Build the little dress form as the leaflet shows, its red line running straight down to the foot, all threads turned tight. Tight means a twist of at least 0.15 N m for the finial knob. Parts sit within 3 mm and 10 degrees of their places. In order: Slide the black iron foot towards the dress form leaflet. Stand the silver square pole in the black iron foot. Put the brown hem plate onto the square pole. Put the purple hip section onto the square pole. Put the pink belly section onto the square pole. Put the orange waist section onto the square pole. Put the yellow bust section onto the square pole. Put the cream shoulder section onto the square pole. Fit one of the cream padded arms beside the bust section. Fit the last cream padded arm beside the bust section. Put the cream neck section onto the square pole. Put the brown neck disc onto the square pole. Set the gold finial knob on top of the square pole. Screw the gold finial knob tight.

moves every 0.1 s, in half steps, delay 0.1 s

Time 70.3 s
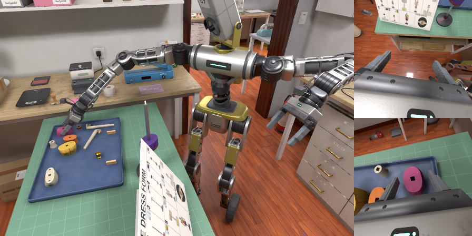C533 R346678493434571476466500594077e432601543 L585616401440576476482516597110e673576461

hold
hold
R500498500500500500474
hold
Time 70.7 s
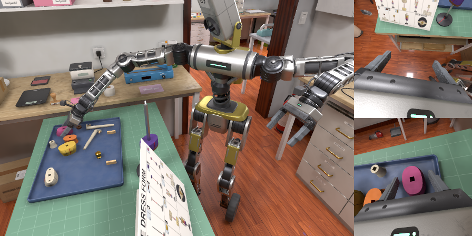C533 R346681492434571476466500594074e432603541 L585616401440576476482516597110e673576461

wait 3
R500500500500500500495
hold
hold
R500478500
R502452499
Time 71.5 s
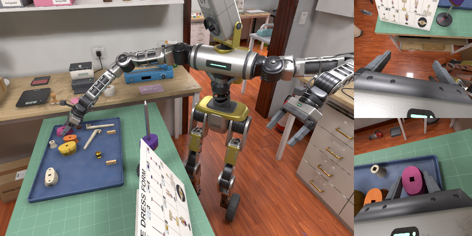C533 R346680492434571476466500594054e432603541 L585616401440576476482516597110e673576461

R509428496500498500500
R518416487500496500500
R536414474500492500500
R555422463500490500500
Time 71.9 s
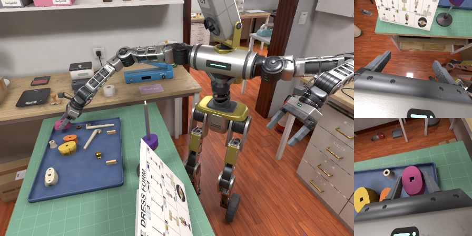C533 R349664490434571475464500593054e432594551 L585616401440576476482516597110e673576461

R566428457500488500500
R570432456500486500500
R572436457500486500500
R574438456500486500500
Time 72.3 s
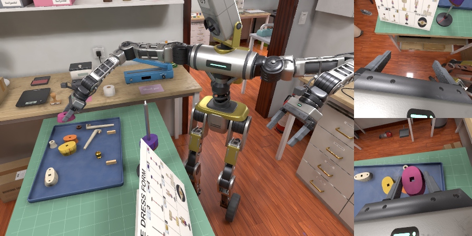C533 R363648481436570469456500590054e434591559 L585616401440576476482516597110e673576461

R577440457500486500500
R580442459499488498500
R581442461499488498500
R584444462502486499500
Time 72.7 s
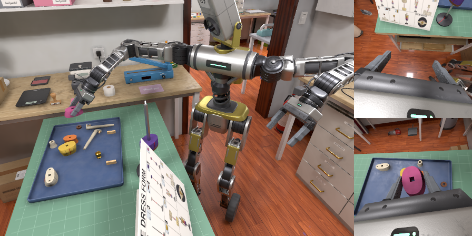C533 R380635473440570463447500585054e435590562 L585616401440576476482516597110e673576461

R584446462500486500500
R587448463500488500500e497484490 Le501500502
R587448465499488498500
R588448467499488498500
